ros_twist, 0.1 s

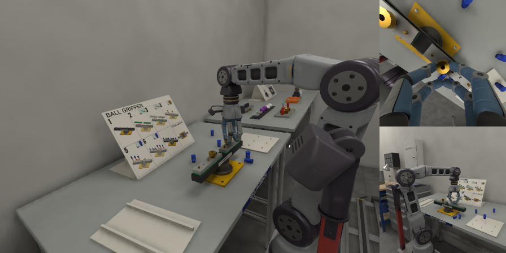R 587 -98 116, 0 0 -100, 69 -73 0, 20, tips 18 -17 146, 18 18 146, -18 7 142, -18 -7 143. Base. Camera 254 590 424, 59 -75 -30, -80 -60 -8

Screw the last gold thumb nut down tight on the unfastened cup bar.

twist: {linear: {x: -0.011, y: 0.037, z: -0.001}, angular: {x: -0.01, y: 0.00, z: -2.11}}
gripper: {position: 0.005}
thumb: {thumb_x: 0.004, thumb_y: 0.010, thumb_z: -0.002}
index: {index_x: 0.000, index_y: 0.000, index_z: 0.000}
middle: {middle_x: 0.000, middle_y: -0.005, middle_z: -0.010}
ring: {ring_x: 0.000, ring_y: 0.000, ring_z: 0.000}
cmd_vel: {linear: {x: 0.000, y: 0.000}, angular: {z: 0.00}}
